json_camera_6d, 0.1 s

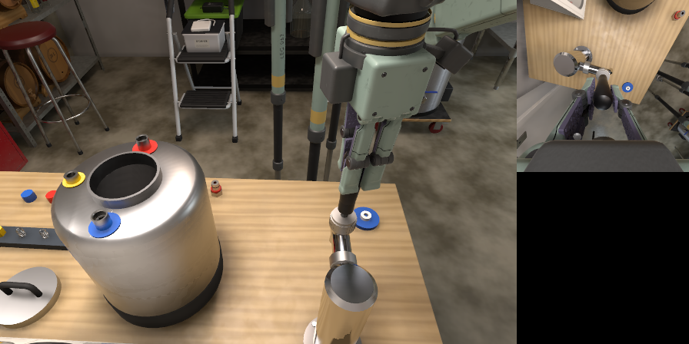R 111 -6 381, 4 72 69, -18 -67 72, 25. Base. Camera 553, -4 -72 -69
{"arm": {"position": [0.111, -0.006, 0.381], "rotation": [-0.983, 0.152, -0.106, -0.182, -0.673, 0.717], "gripper": 0.025}, "base": [0.000, 0.000, 0.000]}

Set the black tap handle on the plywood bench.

{"arm": {"position": [0.111, -0.013, 0.376], "rotation": [-0.995, 0.093, -0.043, -0.096, -0.684, 0.724], "gripper": 0.017}, "base": [0.000, 0.000, 0.000]}
